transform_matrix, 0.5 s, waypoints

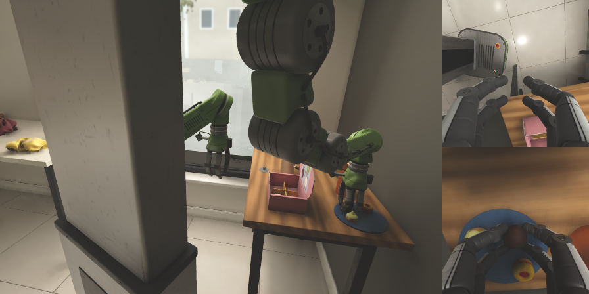R 553 -345 823, 0 0 -100, 95 32 0, 20, tips 19 -18 146, 18 18 146, -18 17 147, -18 -17 146. L 323 81 929, 0 0 -100, 99 16 0, 23, tips 18 20 146, 18 -20 146, -18 -20 147, -18 20 147. Base. Camera -296 -334 1308, 78 51 -35, 56 -83 3
right matrix: -0.324 0.946 -0.002 0.553 0.946 0.324 0.001 -0.345 0.001 -0.002 -1.000 0.823; gripper: 0.020; thumb: 0.019 -0.018 0.146; index: 0.018 0.018 0.146; middle: -0.018 0.017 0.147; ring: -0.018 -0.017 0.146
left matrix: -0.156 0.988 -0.003 0.323 0.988 0.156 -0.004 0.081 -0.003 -0.004 -1.000 0.929; gripper: 0.023; thumb: 0.018 0.020 0.146; index: 0.018 -0.020 0.146; middle: -0.018 -0.020 0.147; ring: -0.018 0.020 0.147
base: 0.000 0.000 0.000

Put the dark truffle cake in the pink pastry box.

right matrix: -0.324 0.946 -0.002 0.553 0.946 0.324 0.001 -0.345 0.001 -0.002 -1.000 0.858; gripper: 0.003; thumb: 0.019 -0.014 0.145; index: 0.018 0.014 0.145; middle: -0.018 0.010 0.144; ring: -0.018 -0.011 0.145
left matrix: -0.156 0.988 -0.003 0.323 0.988 0.156 -0.004 0.081 -0.004 -0.004 -1.000 0.929
